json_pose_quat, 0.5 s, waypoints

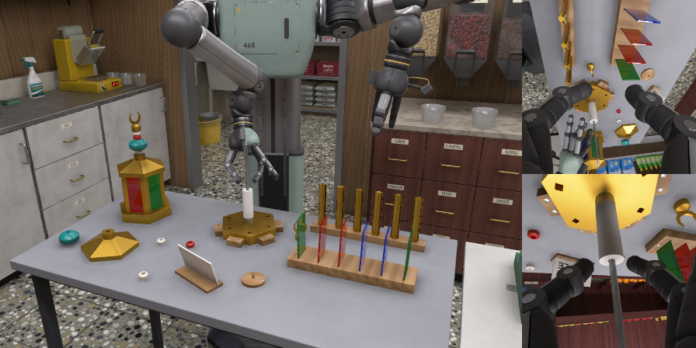R 373 -43 998, 53 11 -84, -12 99 5, 31, tips 0 -24 145, 23 86 142, 0 25 147, -23 86 142. L 488 305 1182, 13 -22 -97, 95 -25 18, 31, tips 0 25 145, 23 -99 132, 0 -24 146, -23 -100 132. Base. Camera 1613 141 1489, -93 -10 -36, -10 99 -2
{"right": {"position": [0.373, -0.043, 0.998], "rotation": [0.281, -0.048, 0.958, 0.043], "gripper": 0.031, "thumb": [0.000, -0.024, 0.145], "index": [0.023, 0.086, 0.142], "middle": [0.000, 0.025, 0.147], "ring": [-0.023, 0.086, 0.142]}, "left": {"position": [0.488, 0.305, 1.182], "rotation": [0.128, 0.790, 0.599, -0.018], "gripper": 0.031, "thumb": [0.000, 0.025, 0.145], "index": [0.023, -0.099, 0.132], "middle": [0.000, -0.024, 0.146], "ring": [-0.023, -0.100, 0.132]}, "base": [0.000, 0.000, 0.000]}

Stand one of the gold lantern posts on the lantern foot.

{"right": {"position": [0.396, -0.044, 1.179], "rotation": [0.172, 0.156, 0.972, 0.047], "gripper": 0.053, "thumb": [0.000, -0.036, 0.145], "index": [0.023, 0.102, 0.129], "middle": [0.000, 0.034, 0.147], "ring": [-0.023, 0.102, 0.129]}, "left": {"position": [0.407, 0.201, 1.055], "rotation": [-0.054, 0.907, 0.413, 0.065], "gripper": 0.032, "thumb": [0.000, 0.026, 0.145], "index": [0.023, -0.102, 0.129], "middle": [0.000, -0.024, 0.147], "ring": [-0.023, -0.104, 0.128]}}
